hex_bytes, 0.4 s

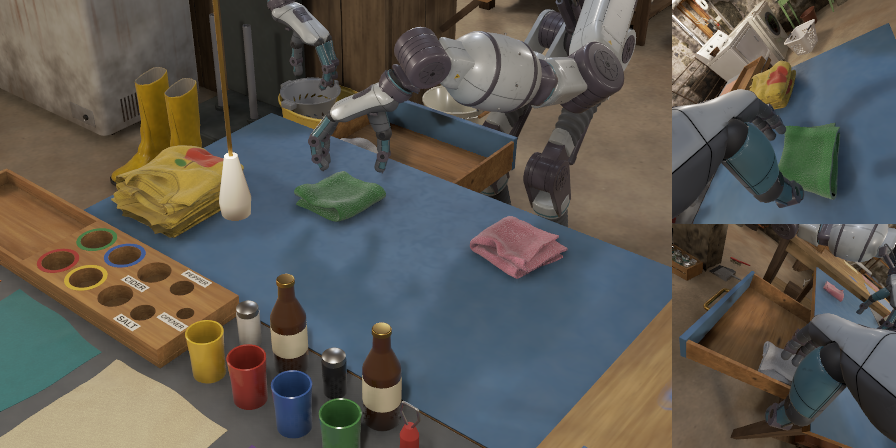R -80 936 2058, 0 100 -1, 70 0 -72, 79, tips 21 8 153, 30 107 155, 6 107 155. L 6 905 1593, -7 99 -8, 99 6 -16, 85, tips 22 -6 153, 30 -112 155, 6 -111 154. Base. Camera 1805, -2 55 84, 100 3 0

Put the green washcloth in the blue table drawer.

83D5E57B280A80986F56880080080080080080080080080083379384581E7CAAC26C080175C80380086580480184D800800800800
